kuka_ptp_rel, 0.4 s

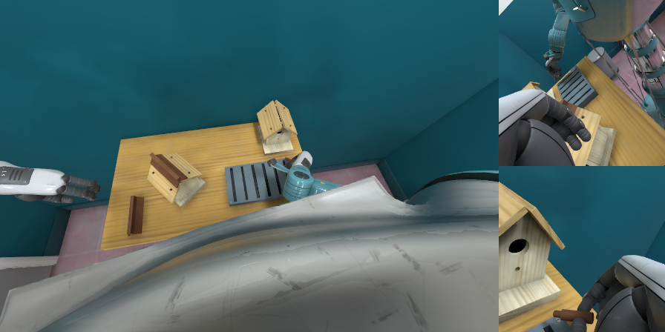R joints -3 36 -47 119 -31 -91 130, 339 -259 60, 43 8 -90, 37 -92 10, 1, tips 17 34 106, 19 56 108, 6 44 64. L joints 35 81 -42 110 116 -73 -78, 327 338 239, 0 0 -100, 10 99 0, 38, tips 15 -20 124, 21 -73 125, 4 -73 125. Torso joints 417. Base. Camera 95 -18 652, 42 -13 -90, -29 -96 0

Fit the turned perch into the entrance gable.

R: PTP_REL {A1 -1.69, A2 -6.81, A3 6.01, A4 -4.88, A5 -1.85, A6 5.44, A7 20.48}
R: GRIP(0.0)
L: GRIP(38.0)
